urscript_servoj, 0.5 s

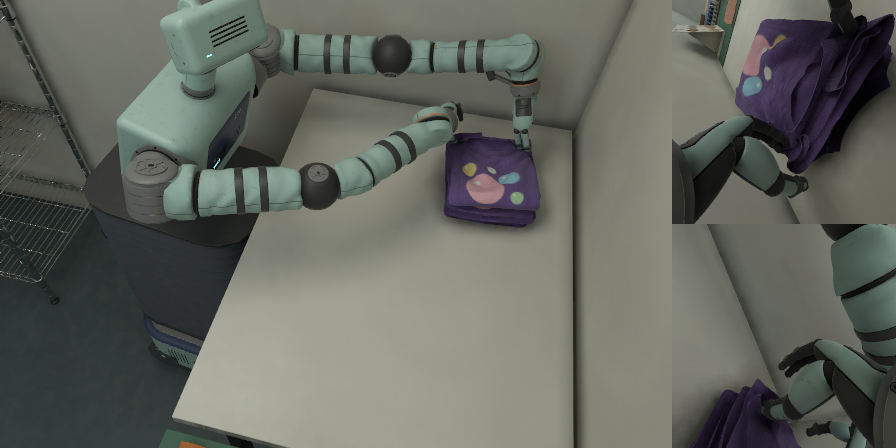R joints 106 0 -66 40 -83 41 109, 586 293 80, 37 37 -85, -20 93 32, 46, tips 13 10 105, 18 69 106, 3 68 106. L joints 95 39 -22 23 95 -101 -58, 744 322 81, 28 31 -91, -20 94 26, 46, tips 12 -10 104, 18 -69 105, 3 -69 105. Torso joints 145. Base. Camera 676 -770 1018, -22 58 -79, 94 35 0
servoj([1.8430, 0.0003, -1.1433, 0.6983, -1.4454, 0.7151, 1.8983]) # right
rq_move(110) # right
set_thumb([0.013, 0.010, 0.105]) # right
set_index([0.018, 0.069, 0.106]) # right
set_middle([0.003, 0.068, 0.106]) # right
servoj([1.6599, 0.6864, -0.3851, 0.3950, 1.6518, -1.7704, -1.0207]) # left
rq_move(110) # left
set_thumb([0.012, -0.010, 0.104]) # left
set_index([0.018, -0.069, 0.105]) # left
set_middle([0.003, -0.069, 0.105]) # left
set_torso([0.145])
set_base([0.000, 0.000, 0.0000])

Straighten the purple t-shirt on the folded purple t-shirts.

servoj([1.8358, -0.0312, -1.1160, 0.6617, -1.4251, 0.6993, 1.8647]) # right
set_thumb([0.013, 0.009, 0.105]) # right
servoj([1.6649, 0.6925, -0.3988, 0.3954, 1.6326, -1.7819, -1.0235]) # left
set_index([0.018, -0.068, 0.105]) # left
set_base([0.000, 0.000, 0.0001])
